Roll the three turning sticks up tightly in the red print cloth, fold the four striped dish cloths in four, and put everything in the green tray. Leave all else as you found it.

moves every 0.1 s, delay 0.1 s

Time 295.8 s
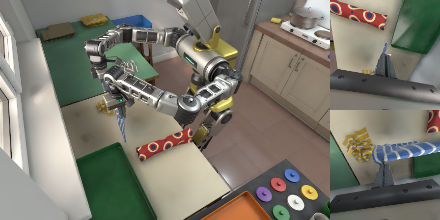C546 R433670447500600500548500412001e451632514 L458674406500600500412500452003e523635378

hold
hold
hold
hold
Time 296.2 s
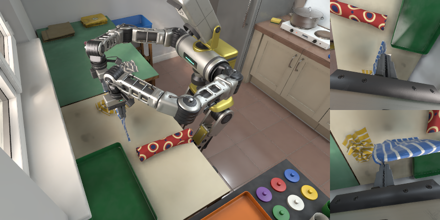C546 R433670447500600500548500412001e451632514 L458674406500600500412500452003e523635378

hold
hold
hold
hold
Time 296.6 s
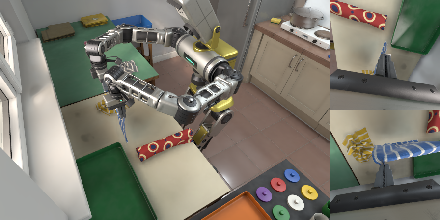C546 R433670447500600500548500412001e451632514 L458674406500600500412500452003e523635378

hold
hold
hold
hold
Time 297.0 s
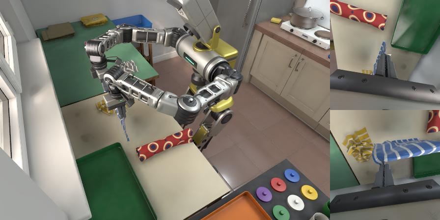C546 R433670447500600500548500412001e451632514 L458674406500600500412500452003e523635378

hold
hold
hold
hold
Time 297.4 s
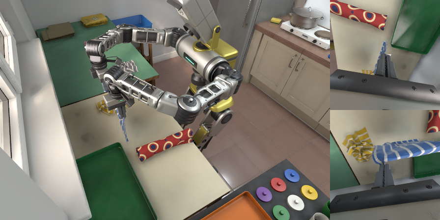C546 R433670447500600500548500412001e451632514 L458674406500600500412500452003e523635378

hold
hold
hold
hold
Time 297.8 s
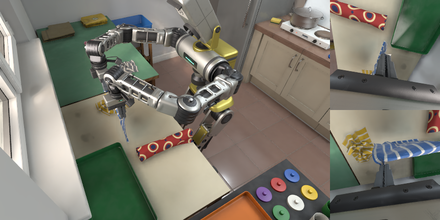C546 R433670447500600500548500412001e451632514 L458674406500600500412500452003e523635378

hold
hold
hold
hold
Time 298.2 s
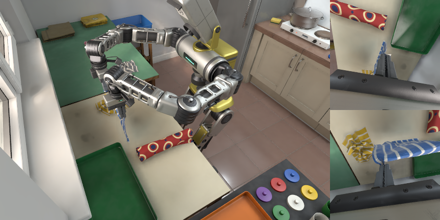C546 R433670447500600500548500412001e451632514 L458674406500600500412500452003e523635378

hold
hold
hold
hold
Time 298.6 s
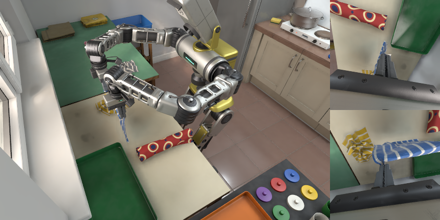C546 R433670447500600500548500412001e451632514 L458674406500600500412500452003e523635378

hold
R503505502e499500503 L504504502
R508511504e498502508 L508508504
R513517507 L513511507
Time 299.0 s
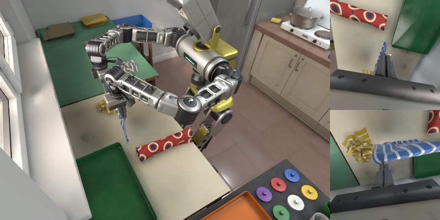C546 R434672447500600500548500412001e451633516 L460676406500600500412500452003e524636377

R517519509 L517512509
R520516511 L519511511
R522511512 L521509512
R524508513 L523507513
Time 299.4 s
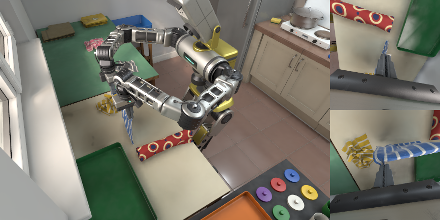C546 R442679452499600500548500412001e449636523 L467681411500600500412500452003e527639373

R526507514 L525506514
R526507515 L526507514
R526508515e500500513 L526508514
R525510514 L524509513e508503494
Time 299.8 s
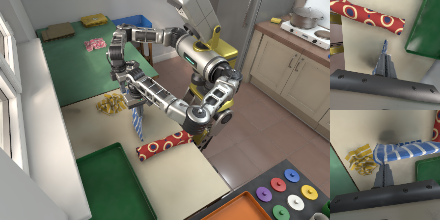C546 R453682458500600499548500412001e449638529 L478684417500600500412500452003e532641369

R524512514 L523511513e507502495
R523515513 L522514513e506503496
R522517513 L522516512
R521517512 L521516511
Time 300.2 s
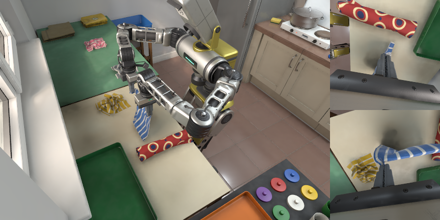C546 R464688463500600500548500412001e449640534 L488689422500600500412500452003e534643367

R521518511 L520517511
R521519512 L520518511
R520520512 L521520511
R522523512 L522522512
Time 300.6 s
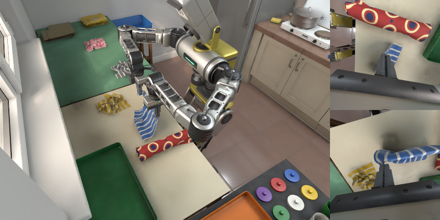C546 R473696468500600500548500412001e449644537 L497697427500600500412500452003e536647366

R522525512 L522524512
R521525513 L521525512
R520524512 L520524512
R519522510 L518522510
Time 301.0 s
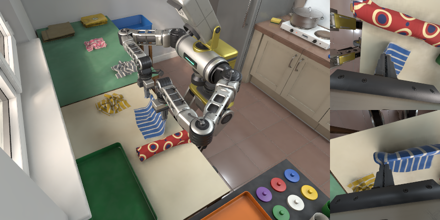C546 R482707473500600500548500412001e449650538 L506708432500600500412500452003e536653366

R516519508 L516519508
R512514506 L511514506
R507509504 L507509504
R503504503 L503504502
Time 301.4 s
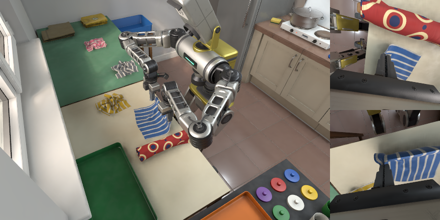C546 R487713476500600500548500412001e450654538 L511714434500600500412500452003e537657367

R501501501
hold
hold
hold
R495499497500502500500 L495499497500501500500
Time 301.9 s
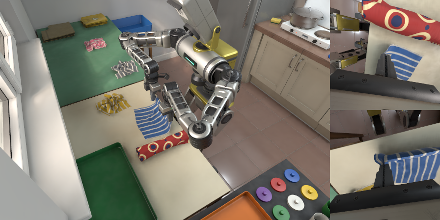C546 R487713476500600500548500412001e450655538 L512714435500600500412500452003e536657367

R489497493500503500500 L490498493500502500500
R483495490500503500500e500493497 L483497489500503500500
R481495488500503500500e499493498 L479497487500503500500
R481498489500503500500e500496496 L479498487500503500500
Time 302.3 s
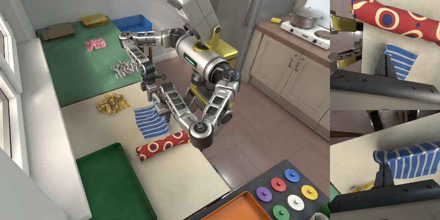C546 R481712472500600500544500410001e450652537 L505713431500600500411500455003e537655366

R483500490500502500500 L481500488500503500500
R484503491500502500500 L482503490
R484505492500503500500 L483506491500502500500
R485508493 L484508492500503500500
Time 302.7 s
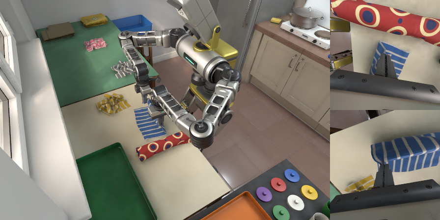C546 R474713469500600500541500409001e449653536 L497714426501600500409501458003e537655366

R487509493500502500500 L485509492
R489510494500502500500 L486510493499502501500
R490511495500502500500 L488511493500502501500
R490514495500502500500 L489513494500502500500
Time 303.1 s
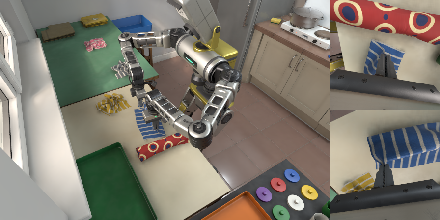C546 R469717466500600500539500408001e450655535 L491718423500600500408500461003e536657367

R490517495500502501500 L489515494
R491519496 L490517496500502500500
R492518497500501500500 L491516496
R494515498500502500500 L494513497e497503503
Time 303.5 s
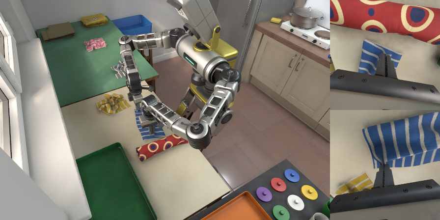C546 R465725464500600500537500407001e450658534 L487725421501600500407501464003e535660369

R496510498 L496508498500501500500
R498505499 L498504499
hold
hold
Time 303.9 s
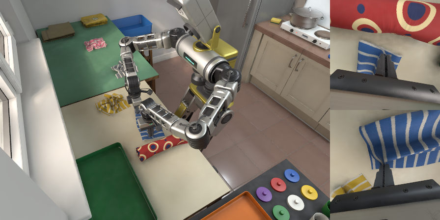C546 R464728464500600500536500407001e450660533 L486728421501600500407501464003e534660369

hold
R499501501500502500500 L496501496500502500500
R498503502500504500500 L493502492500504500500
R498507502500505500500 L495505493500505500500
R500509502500505500500 L499508497499505500500
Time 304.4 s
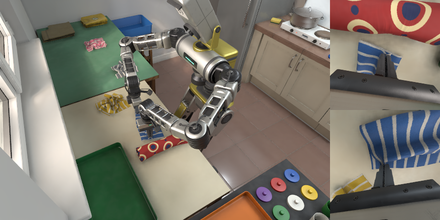C546 R463728464500600500532500405001e450660534 L484728419501600500405501468003e534661369

R501509502 L501509499
R502508503 L502507499
R501505503 L501504498500500500500
R499502504501500500510 L499502497500500500507
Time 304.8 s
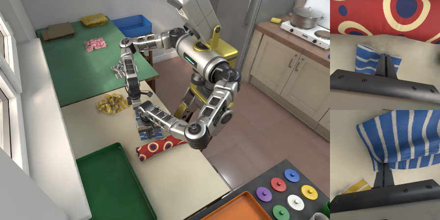C546 R464731464500600499529499404001e451662534 L484731419500600500404500472003e534662370

R498501506501500500508 L497502497
R499501505500500500503 L497501498499500500508
R499501504 L497501499
R499501504500500500510 L496501499500500500506
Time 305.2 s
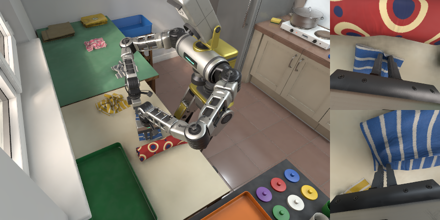C546 R464731466500600499529499404014e451662536 L483731418500600500404500472015e534662370

R499501504 L496501499
R499501504501500500507 L497501499500500500507
R498501504e499496502 L497501499
R498500504500500500506 L496501499500499500506
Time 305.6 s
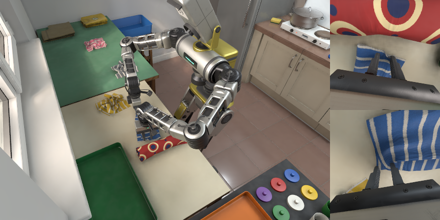C546 R463732468500600500528500404028e451661537 L481731418500600500404500472028e533662370

R499500503 L497501499
R500500502 L498500499
R500497501 L499497499
R500492500 L499492500
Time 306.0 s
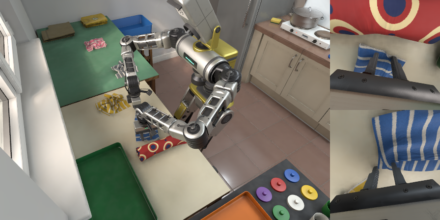C546 R463731469500600500528500404034e451660539 L480731417500600500404500471034e533662370

R500484500 L500484500
R500479500 L500479500
R500485500 L500485500
hold
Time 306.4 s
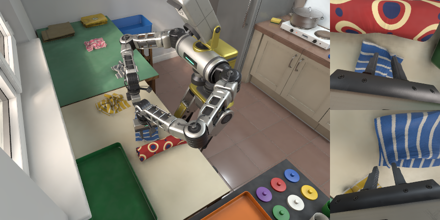C546 R463725469500600500528500404034e450657539 L480724417500600500404500471034e533659370

hold
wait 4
L500501501
hold
hold
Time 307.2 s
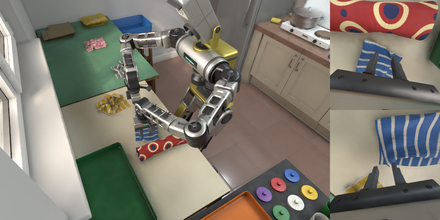C546 R463724469500600500528500404034e450657539 L480724418500600500404500471034e533659370

hold
R500500500500507500500 L499500500500494500500
R500500500500515500497 L498500500500487500500
R500500501500519500500 L497500500500484500500e497498502
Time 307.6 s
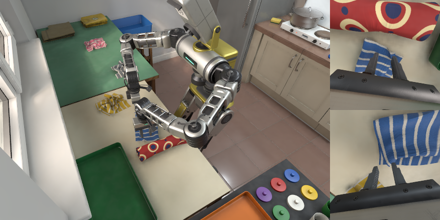C546 R463724469500600500518500402031e451658539 L480724418500600500407500462034e533659370

R500500501500519500500 L496500500500483500497
R500500502500519500500 L495500500500483500500
R500500502500519500500 L494500500500483500500
R501500502500519500500 L493500500500484500500
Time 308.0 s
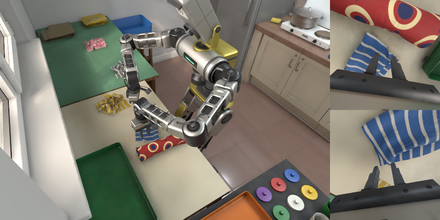C546 R463724470500600500490500401031e451659540 L478724418500600500420500440031e532659371

R501500502500519500497 L492500500500484500500
R501500503500519500500e500499502 L492500500500484500500
R501500503500518500500 L492500500499483500497
R501500502500518500500 L491500500499483500497
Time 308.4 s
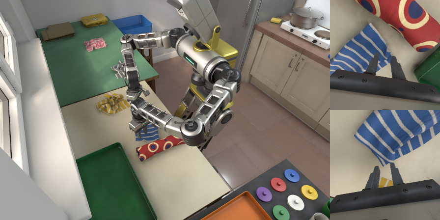C546 R463724471500600500463500407028e451659541 L474724418500600500437500423028e530660373

R501500502500519500500 L491500501500484500500
R501500503500519500500 L492501500500484500500
R501500503500519500497 L492501500500484500500
R501500502500519500500 L493500501500484500500
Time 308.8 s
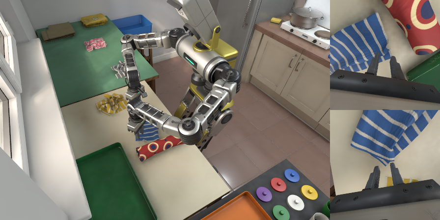C546 R464724472500600500438500421025e452660543 L471724418500600500457500410028e527661375

R501500502500518500500 L493500500500484500500e496498503
R501500502500518500500 L494500500500483500500
R502500502500519500500 L495500500500483500497
R502500502500519500500e500498501 L497500500500484500500
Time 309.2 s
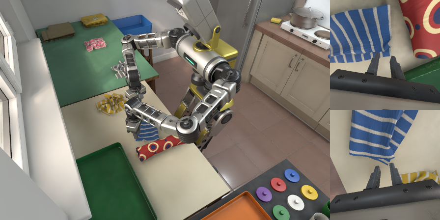C546 R464724473500600500419500441025e452662543 L468724418501600500481500402025e526661376

R501501501500518500497 L498501500500484501500
R501504500500516500500 L499504500500485501500
R502507499500514499500e507524501 L500508500500486500500
R502507498500512500500e516549503 L500509500500488500500
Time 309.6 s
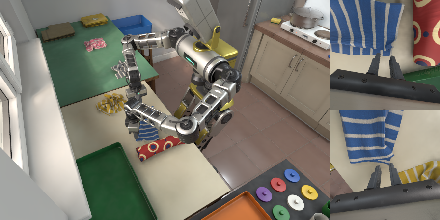C546 R465726473500600500407500463022e453665544 L467726418500600500503500400025e526663377

R501507500500511500500e525560502 L501508500500489500500
R500505501500509500500e522546501 L501506500500492500500
R500503501e512521500 L500503499500496500500
L500501500
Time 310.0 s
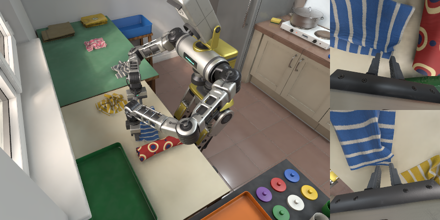C546 R465728473500600500403500475022e461683544 L468729418500600500515500401025e526664377

hold
R500500500500500500500
R500502500 L500502500
R500507501 L500505500
R500510501 L500507501
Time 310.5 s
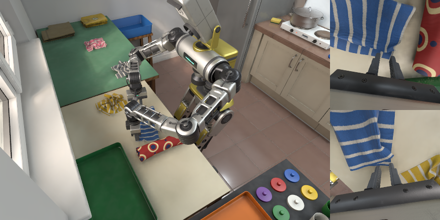C546 R465728473500600500403500475022e461684544 L468729418500600500515500401025e526665377

R500509500 L500507501
R500506500 L500506500
R500504500 L500504499
L500502500500500500497
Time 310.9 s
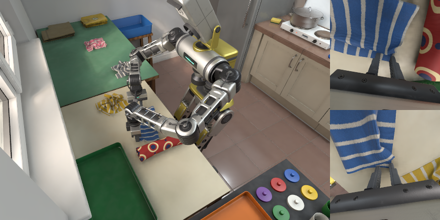C546 R465732473500600500403500475022e462684545 L468732418500600500515500401025e526666377

R502501501 L500502502500500500509
R503501501500500500494 L499502503500500500490
R503501501 L500502503
R503501501500500500493 L500502503500500499496
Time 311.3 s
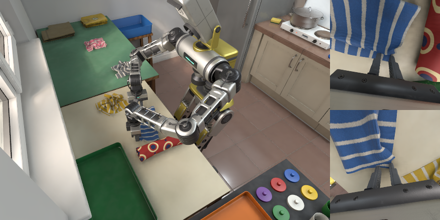C546 R466732473500600500403500475016e462685545 L467732419500600500515500401015e526666378

R503501501 L500502504
R503501501500500500495 L500502504500500500494
R503501501501500500495 L500502503500500500494
L500502502500500500495
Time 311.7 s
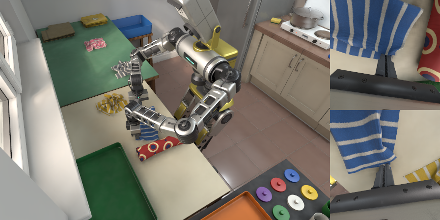C546 R467732474500600499403500475002e462685545 L467732420500600500515500401002e525666379

L500502502
hold
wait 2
L500499501
L500496501500500500533
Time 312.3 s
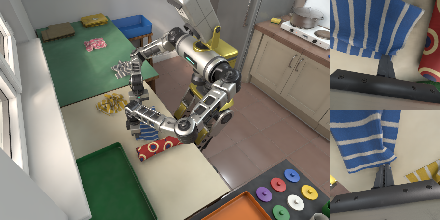C546 R467732474500600500403500475002e462685545 L467732421500600500515500401000e525666379

L500495500
R501502500
L500499498
hold
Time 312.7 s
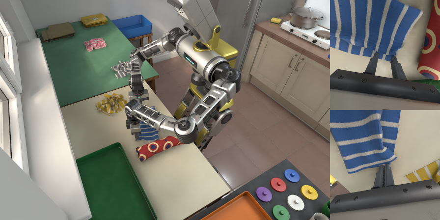C546 R467732474500600500403500475002e463685545 L467730421500600500515500401033e525666378

L500503499
L500506500
L500506500
hold
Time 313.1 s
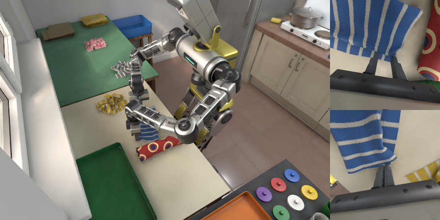C546 R467732474500600500403500475002e463685545 L467732420500600500515500401033e525666379

L500502501
L499502502500500499490
L499502503
L500502503500500500490
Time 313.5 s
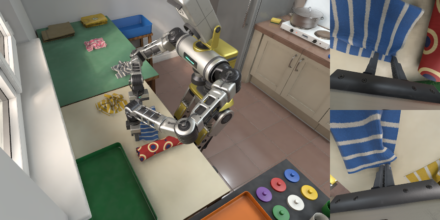C546 R468732474500600500403500475002e463685545 L467732421500600500515500401023e525666379

L500502503
L500503503500500500493
L500503503500500500493
L501503502500500499495
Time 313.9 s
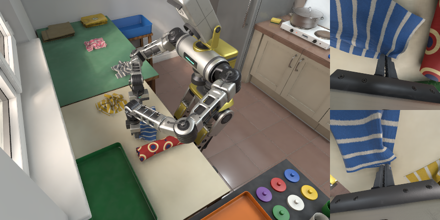C546 R468732474500600500403500475002e463685545 L467732422500600499515500401003e524666380

hold
hold
hold
L501499501
L501495500500500500534
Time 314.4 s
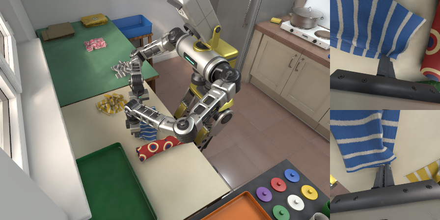C546 R468732474500600500403500475002e463685545 L467732422500600499515499401000e524666380

L499490498
L497487497
L497489497
L498493498
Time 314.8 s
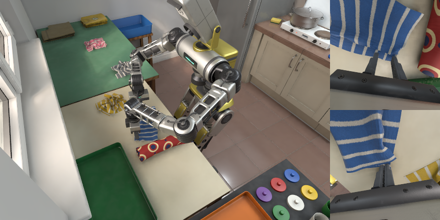C546 R468732474500600500403500475002e463685545 L466727421500600499515499401034e524664379

hold
hold
hold
L499508500
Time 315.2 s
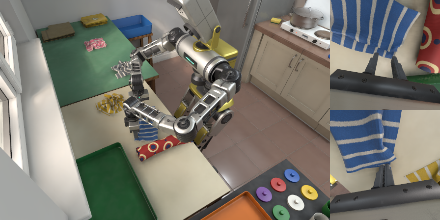C546 R468732474500600500403500475002e463685545 L466726421500600499515499401034e524664379

L498515500
L498515500e499503502
L499509500
L500504499
